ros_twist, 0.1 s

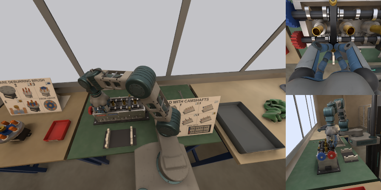R 410 384 175, 0 -1 -100, -71 -70 1, 12, tips 0 -16 157, 16 0 159, 0 16 158, -22 0 158. Base. Head -6 49. Camera 17 157 744, 66 -7 -75, -10 -99 0

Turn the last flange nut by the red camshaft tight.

twist: {linear: {x: 0.010, y: -0.013, z: -0.003}, angular: {x: 0.03, y: -0.04, z: 0.01}}
gripper: {position: 0.010}
thumb: {thumb_x: 0.000, thumb_y: -0.024, thumb_z: -0.001}
index: {index_x: -0.034, index_y: 0.000, index_z: 0.000}
middle: {middle_x: 0.000, middle_y: -0.021, middle_z: 0.005}
ring: {ring_x: 0.023, ring_y: 0.000, ring_z: -0.001}
cmd_vel: {linear: {x: 0.000, y: 0.000}, angular: {z: 0.00}}
head: {pan: 0.00, tilt: 0.00}
